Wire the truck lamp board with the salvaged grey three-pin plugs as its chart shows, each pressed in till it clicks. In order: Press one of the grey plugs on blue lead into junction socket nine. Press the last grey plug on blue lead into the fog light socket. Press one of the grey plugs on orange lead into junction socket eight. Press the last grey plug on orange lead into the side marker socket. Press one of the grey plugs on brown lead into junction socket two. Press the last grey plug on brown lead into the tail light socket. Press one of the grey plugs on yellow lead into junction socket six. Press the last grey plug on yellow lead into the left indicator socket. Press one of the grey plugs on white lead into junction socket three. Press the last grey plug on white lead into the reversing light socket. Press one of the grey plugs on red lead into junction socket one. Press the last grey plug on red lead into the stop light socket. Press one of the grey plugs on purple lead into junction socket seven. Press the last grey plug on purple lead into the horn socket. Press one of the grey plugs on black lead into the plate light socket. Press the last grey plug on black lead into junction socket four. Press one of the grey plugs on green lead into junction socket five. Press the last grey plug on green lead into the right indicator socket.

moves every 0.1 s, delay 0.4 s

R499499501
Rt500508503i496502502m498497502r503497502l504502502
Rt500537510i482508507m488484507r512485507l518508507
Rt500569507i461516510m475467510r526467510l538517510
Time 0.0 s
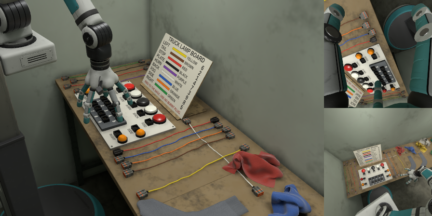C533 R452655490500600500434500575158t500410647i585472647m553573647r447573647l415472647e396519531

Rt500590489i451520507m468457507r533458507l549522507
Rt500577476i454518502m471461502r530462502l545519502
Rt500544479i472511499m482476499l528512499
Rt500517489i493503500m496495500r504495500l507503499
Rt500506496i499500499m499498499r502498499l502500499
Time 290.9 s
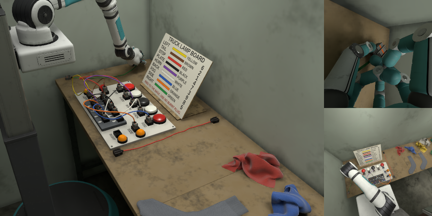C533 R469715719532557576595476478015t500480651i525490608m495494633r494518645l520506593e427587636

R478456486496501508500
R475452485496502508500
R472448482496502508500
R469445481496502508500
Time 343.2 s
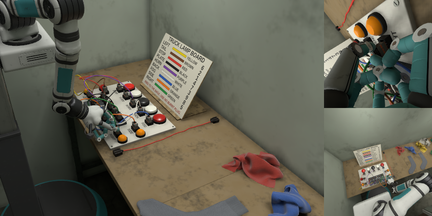C533 R450713541570566528451515586015t500479651i525490608m496494633r493517645l520506593e427574503

hold
hold
R500502501
R500503501500500501500
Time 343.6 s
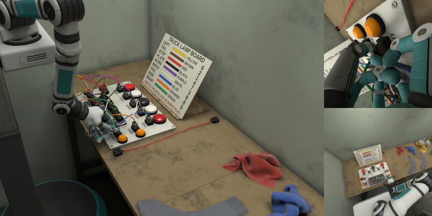C533 R450714541570565528451516586015t500479651i525490608m496494633r493517645l520506593e427575503

R500502501497500505500
R501501502495500510500
R501500502494499513500
R501500502494499513500
R501501501498500509500
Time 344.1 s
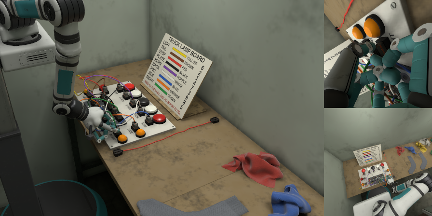C533 R450714540570566528451515586015t500479651i525490608m496494633r493517645l520506593e427576503

R501503501502500505500
R499504502497500500500
R498505504492500497500
R499506502499500501500
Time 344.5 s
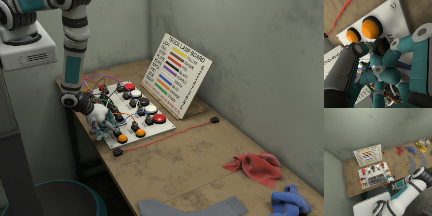C533 R451714541558579523448514584015t500479651i525490608m496494633r492517645l520506593e432566513

R501506499507500505500
R499505501501500502500
R498505504493500497500
R499505502499500500500
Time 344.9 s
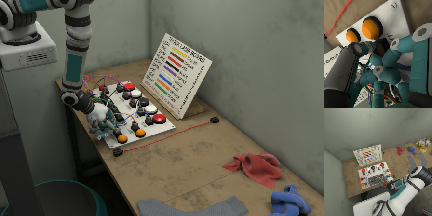C533 R451715541558579519448518584015t500478651i525490608m496494633r491515645l520506593e434566515

R501505499508500505500
R500506500501500502500
R498506503491500497500m500501501
R499506503495500499500m501502502
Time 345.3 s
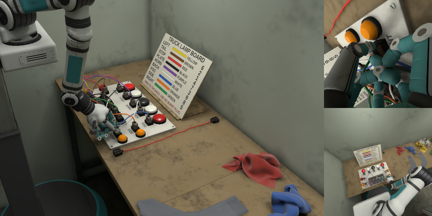C533 R451715541559579520448518584016t500478651i525490608m496494633r491516645l520506593e434567515

R500505501502500503500m501503503
R500505499503500503500m501505505
R500505500m502505505
R500505501501501502500m503506506
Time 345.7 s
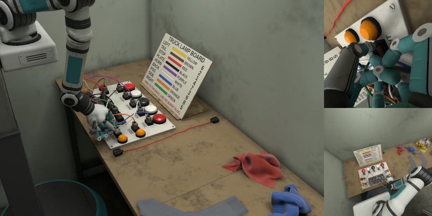C533 R451716541559578519448519583016t500479651i525490608m496493632r491516645l520506593e434568515

hold
hold
R500502501
R500499501
